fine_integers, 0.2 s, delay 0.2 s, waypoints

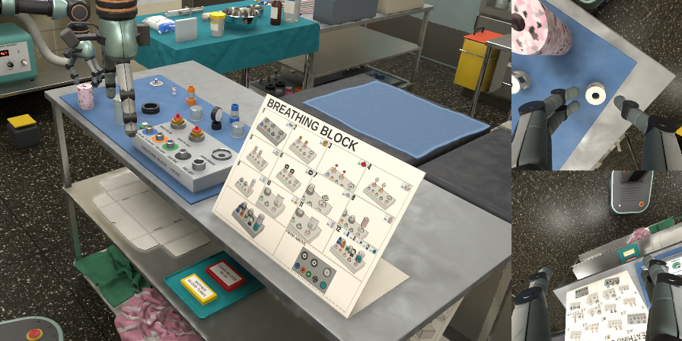R 409 -384 364, 0 0 -100, 0 100 0, 126, tips 0 -75 146, 12 74 147, -12 74 147. L 396 540 49, 0 0 -100, -74 67 0, 49, tips 0 34 145, 12 -33 147, -12 -32 147. Base. Camera 316 -1212 736, 32 80 -51, 94 -34 6
40932,-38399,36442,2,-31397,1,12610,0,-7490,14558,1152,7364,14673,-1151,7365,14673,39558,54027,4878,12724,-28709,-21,4936,0,3382,14538,1152,-3293,14658,-1152,-3236,14682,0,0,0

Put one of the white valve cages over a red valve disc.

40918,-38402,36438,2,-31406,-2,12610,0,-7487,14560,1151,7360,14675,-1152,7360,14675,39746,53959,3478,12746,-28742,117,3549,0,2616,14545,1151,-2544,14663,-1151,-2434,14684,32,-54,-1
